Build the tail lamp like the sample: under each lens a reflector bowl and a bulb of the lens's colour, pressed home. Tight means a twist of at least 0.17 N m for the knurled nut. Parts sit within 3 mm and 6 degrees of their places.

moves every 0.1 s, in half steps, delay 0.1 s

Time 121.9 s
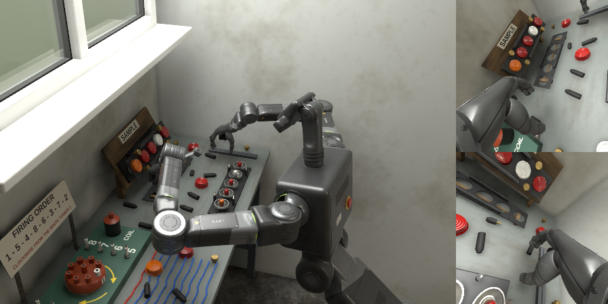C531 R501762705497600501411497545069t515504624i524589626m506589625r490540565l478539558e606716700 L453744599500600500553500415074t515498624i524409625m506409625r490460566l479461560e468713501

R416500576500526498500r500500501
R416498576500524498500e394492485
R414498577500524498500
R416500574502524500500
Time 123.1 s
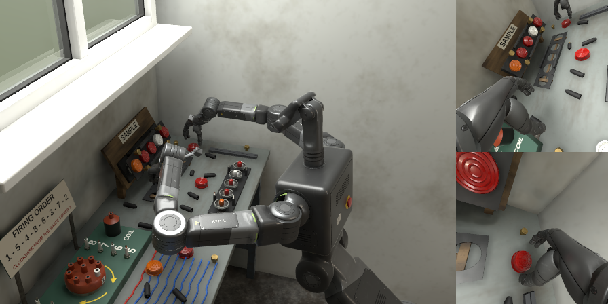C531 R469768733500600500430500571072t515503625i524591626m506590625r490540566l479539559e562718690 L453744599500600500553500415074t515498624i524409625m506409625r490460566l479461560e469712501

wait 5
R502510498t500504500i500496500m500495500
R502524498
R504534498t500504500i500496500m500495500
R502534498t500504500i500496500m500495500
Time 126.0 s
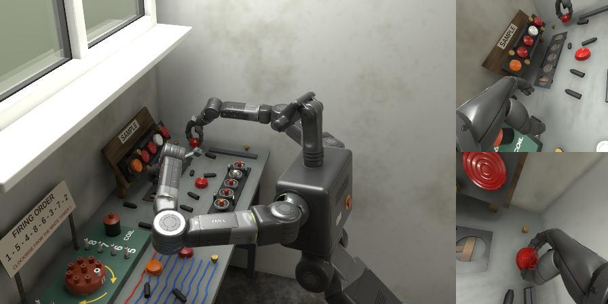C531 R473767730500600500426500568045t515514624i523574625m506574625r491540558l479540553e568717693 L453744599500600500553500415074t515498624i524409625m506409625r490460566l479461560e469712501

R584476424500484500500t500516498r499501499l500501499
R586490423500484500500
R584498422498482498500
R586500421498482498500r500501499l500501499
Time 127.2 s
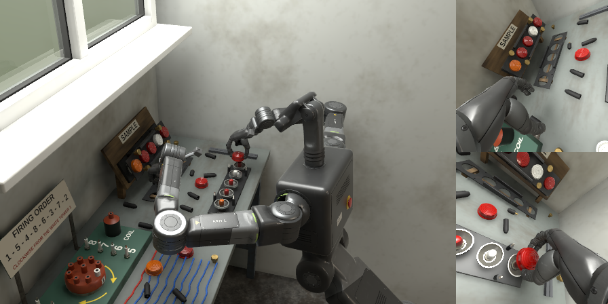C531 R521761687500600501408499540045t515514624i523574625m506574625r490542556l478542551e620716697 L453744599500600500553500415074t515498624i524409625m506409625r490460566l479461560e469712501

R502510496498498498500
hold
hold
hold
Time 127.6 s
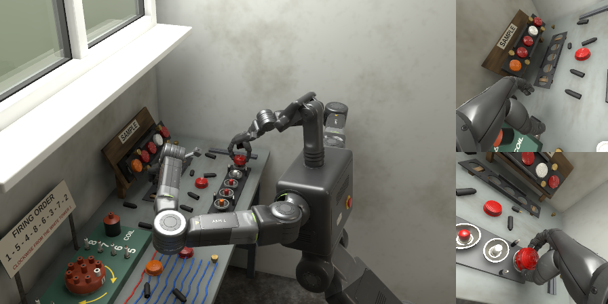C531 R522764686500600500408500539045t515514624i523574625m506574625r490542556l478542551e621717697 L453744599500600500553500415074t515498624i524409625m506409625r490460566l479461560e469712501

R500506498
R500514498
R500518498
R500516498
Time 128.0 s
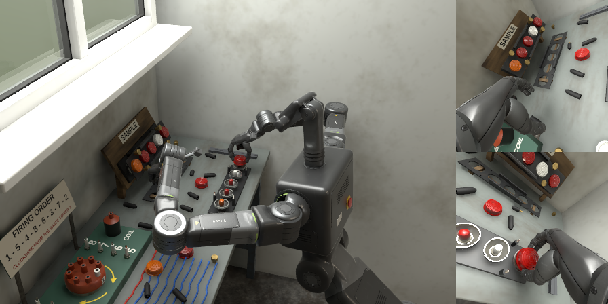C531 R522765686500600500408500539045t515514624i523574625m506574625r490542556l478542551e621717697 L453744599500600500553500415074t515498624i524409625m506409625r490460566l479461560e469712501

R502516498
R502516498
R504518498
R504522498500500500500
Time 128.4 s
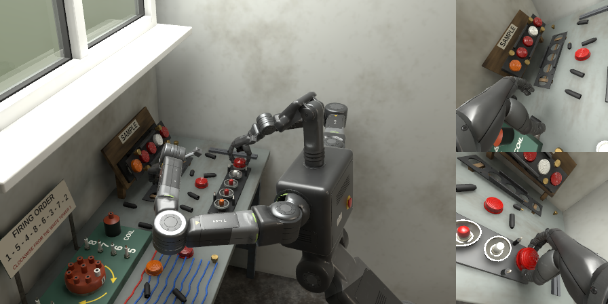C531 R522768686500600500408500539045t515514624i523574625m506574625r490542556l478542551e621718697 L453744599500600500553500415074t515498624i524409625m506409625r490460566l479461560e469712501

R506524498
R506522498
R506522498
R506522498
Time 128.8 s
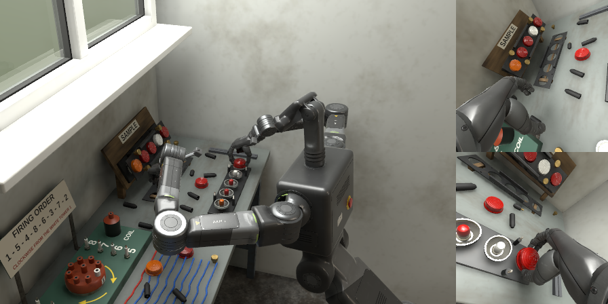C531 R522769686498600501408498539045t514514624i523574625m505574625r490542556l478542551e622718697 L453744598500600500553500415074t515498624i524409625m506409625r490460566l479461560e469712501

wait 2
R506516498t501508500i500497500m500496500
R506508498t500499500i500499500m500499500
R506502498i500501500m500501500
R506496498t500498500i500501500m500502500
R506488498t500498500i500502500m500502500
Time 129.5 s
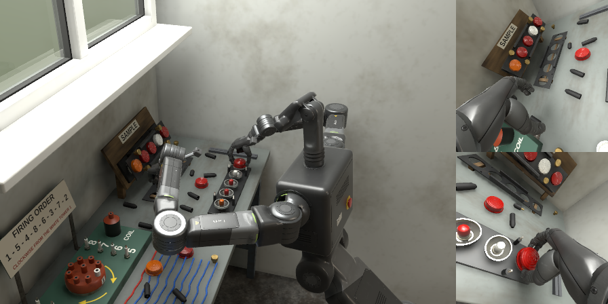C531 R522769686500600500408499539048t515512624i524575625m505575625r490542556l478542551e622718697 L453744599500600500553500415074t515498624i524409625m506409625r490460566l479461560e469713501

R504474498t500497500i500502500m500502500
R500452496t500493500i500511500m500509501r500500503l500499503e498484502
R490438492t500490500i500514500m500513501r500499504
R461448473500496500500t500494500m501511500r500498507l501498506
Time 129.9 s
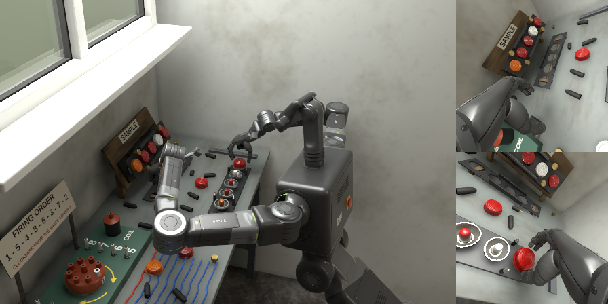C531 R522763686500600500408500539060t514507624i524583626m505582625r490542558l478541552e622717697 L453744599500600500553500415074t515498624i524409625m506409625r490460566l479461560e469712501

R431472452500494500500l500499503
R412488439500492500500i500501500r500500504l500500503
R410494439500492500500r500500502l500500502
R412496439500492500500r500500502
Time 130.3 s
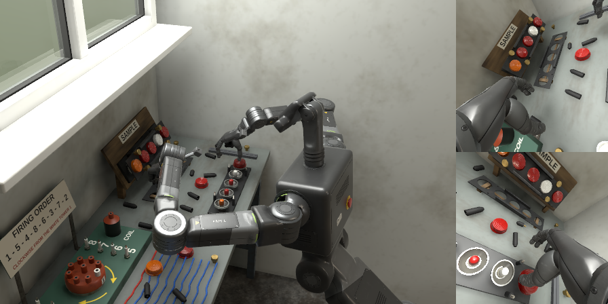C531 R508757677500600500406500535073t514503624i524591626m506590625r490541564l478540557e607714699 L453744599500600500553500415074t515498624i524409625m506409625r490460566l479461560e469713501

R412498437500490502500r500500502e390488491
R412500439500490502500l501500501
R416504443502492502500
R433520454500494500500
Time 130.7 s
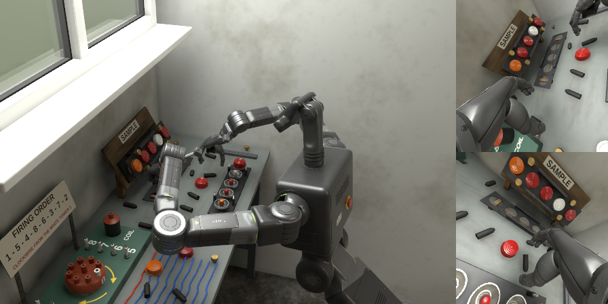C531 R490757665500600500404500529073t514503624i524591626m506590625r490540566l479540559e586712698 L453744599500600500553500415074t515498624i524409625m506409625r490460566l479461560e469712501

R457532469500496500500l500499501
R480534485
R494526494
R502512500
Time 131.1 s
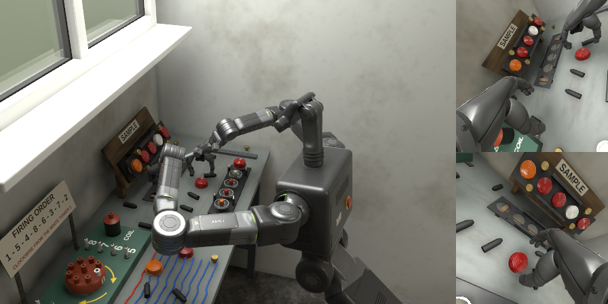C531 R482764659501600500404501526073t514503624i524591626m506591625r490541566l479539560e573714695 L453744599500600500553500415074t515498624i524409625m506409625r490460566l479461560e469712501

hold
R502500500
hold
hold
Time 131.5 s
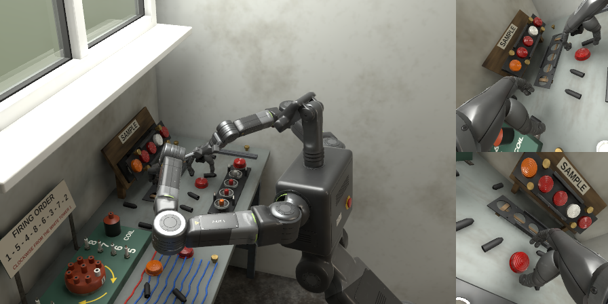C531 R482765659500600500404500526073t514503624i524591626m506591625r490541566l479539560e574715695 L453744599500600500553500415074t515498624i524409625m506409625r490460566l479461560e469712501

hold
R502514498t501503500i500498500m500497500
R502534498t501505500i500496500m500495500
R502548498t500505500i500496500m500495500
R502550500t500505500i500496500m500495500
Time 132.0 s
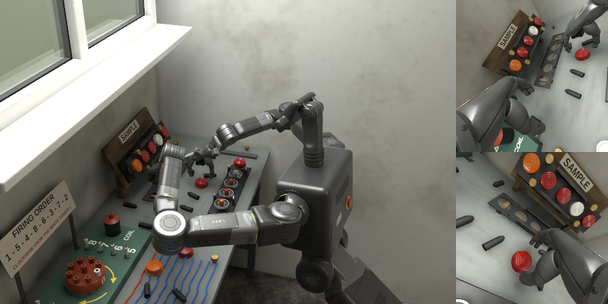C531 R482770659500600500404500526066t515506624i524588626m506587625r490541566l479539560e573717695 L453744599500600500553500415074t515498624i524409625m506409625r490460566l479461560e469712501

R502536500t500505500i500496500m500495500
R502522500t500505500i500496500m500495500
Rt500504500i500496500m500495500
Rt500504500i500495500m500495500
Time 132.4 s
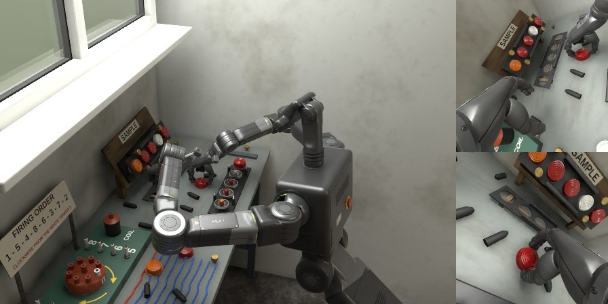C531 R482776659500600500404500526055t515512624i524583626m506581625r490541566l479539560e573720695 L453744599500600500553500415074t515498624i524409625m506409625r490460566l479461560e469712501

R502498498t500504500i500495500m500495500
Rt500504500i500495500m500495500
Rt500499500i500495500m500501500
Ri500494500m500501500
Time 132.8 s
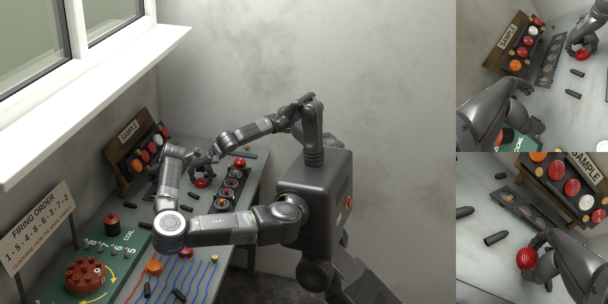C531 R482777659500600500404500526047t515514624i524577626m506576625r490541566l479539560e573721695 L453744599500600500553500415074t515498624i524409625m506409625r490460566l479461560e469712501

Rt500503500i500499500m500498500
Rt501511499i499498499m500495499r500500498l500501498
Rt501516498i499496499m500493498r500500497l501500497
Rt501516498i499493499m500493498r500500497l501501497
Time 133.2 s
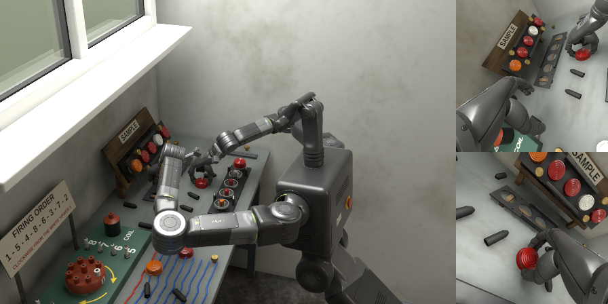C531 R482777659500600500404500526046t515515624i524576625m506576625r490541565l478539559e573721695 L453744599500600500553500415074t515498624i524409625m506409625r490460566l479461560e469712501

Ri499492499m500492498r500500497l501501497
R502492500r500500497
R502482500500498500500r500500497l500500498
R506462498500494502500r500500497l500500498
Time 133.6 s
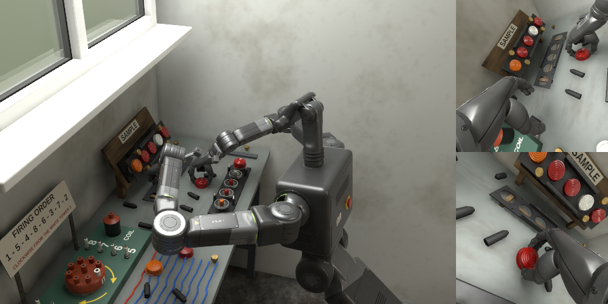C531 R482776659500600500404500526045t515516624i523576625m506575625r490540561l479540555e573721695 L453744599500600500553500415074t515498624i524409625m506409625r490460566l479461560e469712501

R514440494500490502500
R534430489500486500500i500492499r500501497l500501498
R565438482500482500500
R589456477500480500500e572478516
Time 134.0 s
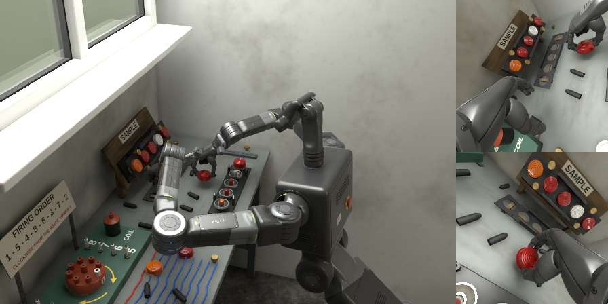C531 R487765658500600500402500519044t515516624i524576625m506575625r490541558l479541553e577716696 L453744599500600500553500415074t515498624i524409625m506409625r490460566l479461560e469712501

R601478473500478500500r499501499l500501499e582486514
R601492473500480498500
R591498477500482498500
R567504482500488500500m500494499r500501499l500500499
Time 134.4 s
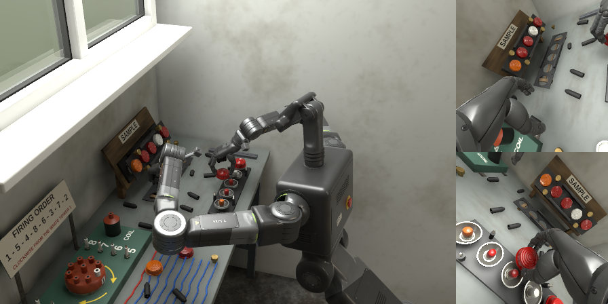C531 R506761653499600500400499505044t515516624i524576625m506574625r490542557l478542551e593713699 L453744599500600500553500415074t515498624i524409625m506409625r490460566l479461560e469712501

R534514489
R510516494498498498500
R500510498
hold
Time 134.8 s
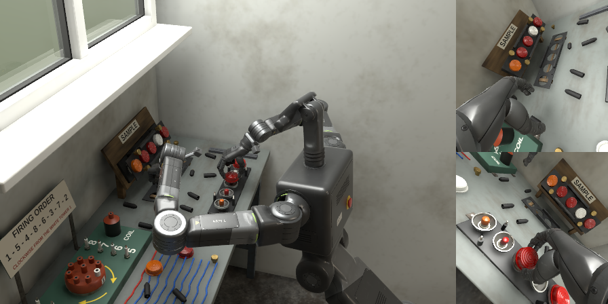C531 R513763651500600500400500500044t515516624i524576625m506575625r490543556l478542551e601715700 L453744599500600500553500415074t515498624i524409625m506409625r490460566l479461560e469712501

hold
hold
R502504500
R502514502
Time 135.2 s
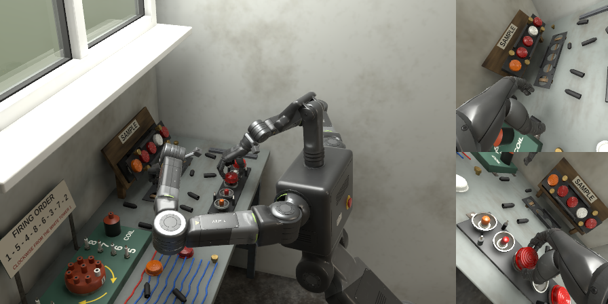C531 R513763651500600500400500500044t515516624i524576625m506575625r490543556l478542551e600715700 L453744599500600500553500415074t515498624i524409625m506409625r490460566l479461560e469712501

R500518502
R500516500
R502514498
R504516498
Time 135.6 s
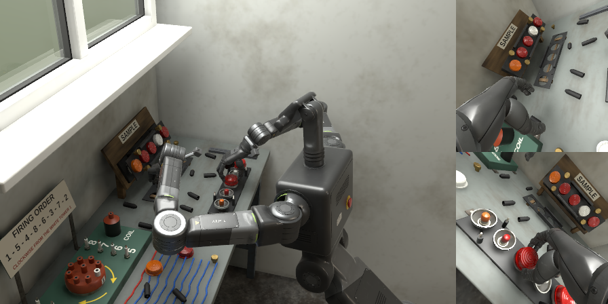C531 R512767652500600500400500500044t515516624i524576625m506575625r490543556l478542551e601716700 L453744599500600500553500415074t515498624i524409625m506409625r490460566l479461560e469712501

R504518500
R506522500
R506522500
R506522500
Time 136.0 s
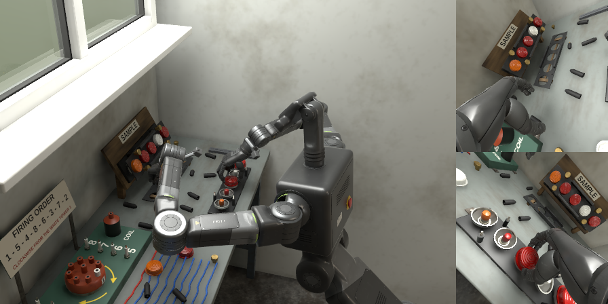C531 R513769652498600500400498500044t515516624i524575625m506574624r490543556l478542551e601717700 L453744599500600500553500415074t515498624i524409625m506409625r490460566l479461560e469712501

R506522500500500496500
hold
hold
R506514500t500508499i499496499m500497500 L492498506
R506506500t500501500i500500501m500499500 L480498511
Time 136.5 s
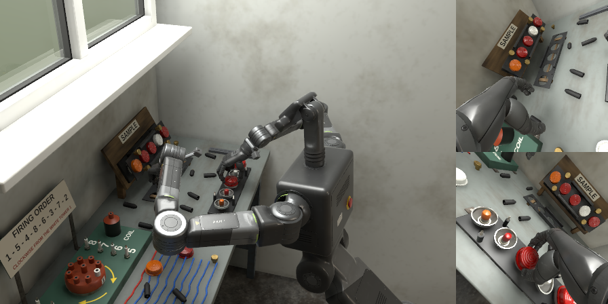C531 R512769652498600500400498500044t515516624i524575625m506574624r490543556l478542551e601718700 L453744599500600500553500415074t515498624i524409625m506409625r490460566l479461560e469712501

R506502500t500499500i500501500m500501500 L461498521
R506494500t500498500i500501500m500501500 L447498528
R504484500t500498500i500502499m500502500 L441498534
R502472498t500497500i500502500m500503501 L441498532
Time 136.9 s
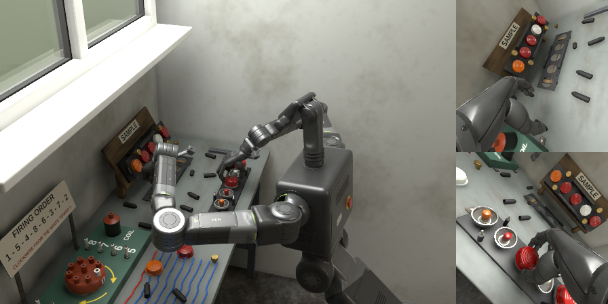C531 R513769652500600500400500500047t515514624i524577626m507576624r490543556l478542551e601717700 L446744602500600500553500415074t515498624i524409625m506409625r490460566l479461560e468713505

R498454488500496500500t500493500i500509500m500509501r500500503l500499503 L455498523
R493444470500490500500t500490500i500512500m500513501r500499504 L472500513
R480452439500480500500i499510500r500498507l501498506e444470496
R469470411500472500500l501499503 L496498500e500494502
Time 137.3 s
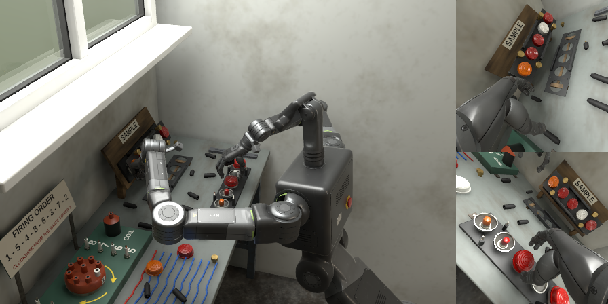C531 R512761650500600500400500497063t515507624i524586626m507585625r490542559l478541553e599715700 L436744608500600500553500415074t515498624i524409625m506409625r490460566l479461560e467713512

R461486397500468500500r500501503l500501503
R461494395500468500500r500500502l500500502
R461498395500468500500r500500502
R463498395500468502500m500501500
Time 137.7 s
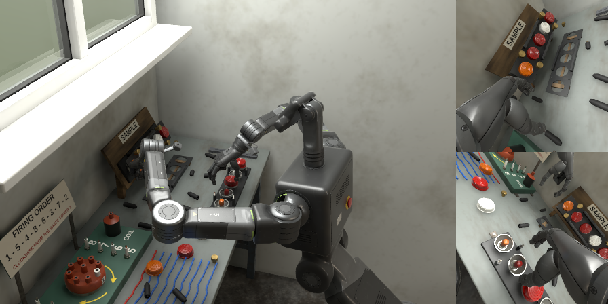C531 R505757631500600500403500477073t515503624i524591626m507590625r490541564l478540557e581711697 L435744608500600500553500415074t515498624i524409625m506409625r490460566l479461560e467712513

R463498395500468502500r500499501l501500501
R463498395500468500500r500499501
R463498395500470500500e408496447
R463498397498470502500l500499501e414494439
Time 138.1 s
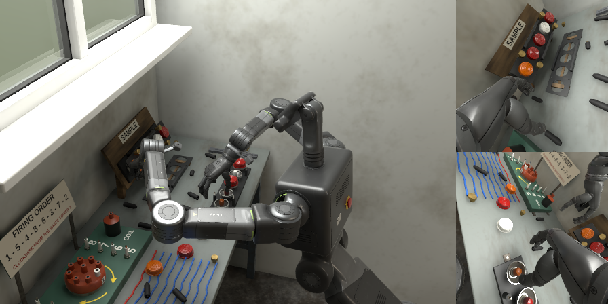C531 R497757610500600501411500455073t515502624i524591626m507591625r490540566l479540559e560710688 L435744608500600500553500415074t515498624i524409625m506409625r490460566l479461560e467712513

R463502399498468502500
R465506399500468500500
R472520415500474500500
R478530435498480502500
